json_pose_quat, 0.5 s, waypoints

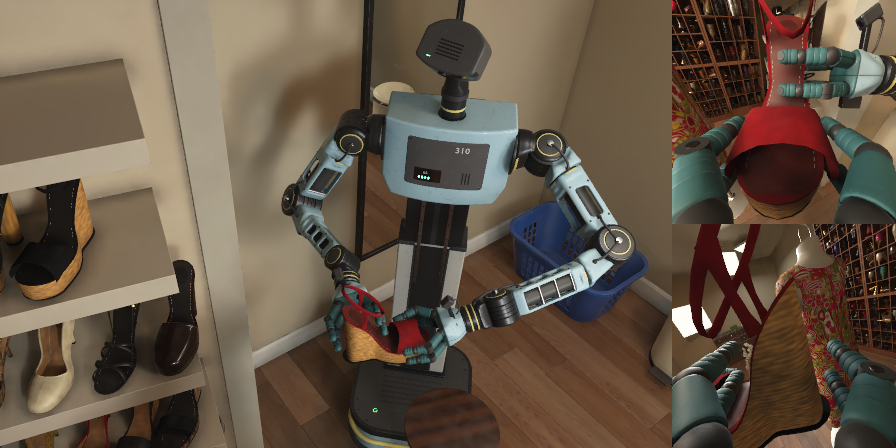R 557 -145 1184, 95 33 1, 31 -89 -33, 90, tips 18 -53 131, 19 53 131, -19 54 131, -19 -54 131. L 527 -43 1149, 32 -90 -30, -94 -34 -1, 74, tips 19 44 131, 19 -47 131, -19 -45 131, -19 43 131. Camera 1463 -36 2304, -74 -13 -66, -18 98 1
{"right": {"position": [0.557, -0.145, 1.184], "rotation": [0.233, -0.705, 0.003, -0.670], "gripper": 0.090, "thumb": [0.018, -0.053, 0.131], "index": [0.019, 0.053, 0.131], "middle": [-0.019, 0.054, 0.131], "ring": [-0.019, -0.054, 0.131]}, "left": {"position": [0.527, -0.043, 1.149], "rotation": [0.339, 0.657, -0.465, 0.487], "gripper": 0.074, "thumb": [0.019, 0.044, 0.131], "index": [0.019, -0.047, 0.131], "middle": [-0.019, -0.045, 0.131], "ring": [-0.019, 0.043, 0.131]}}

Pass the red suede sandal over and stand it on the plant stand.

{"right": {"position": [0.533, -0.154, 1.184], "gripper": 0.091, "thumb": [0.018, -0.054, 0.131], "index": [0.019, 0.054, 0.131], "middle": [-0.019, 0.053, 0.132]}, "left": {"position": [0.527, -0.043, 1.150], "rotation": [0.340, 0.656, -0.464, 0.489], "gripper": 0.059, "thumb": [0.019, 0.013, 0.125], "index": [0.019, -0.001, 0.121], "middle": [-0.019, -0.001, 0.121], "ring": [-0.019, 0.001, 0.121]}}
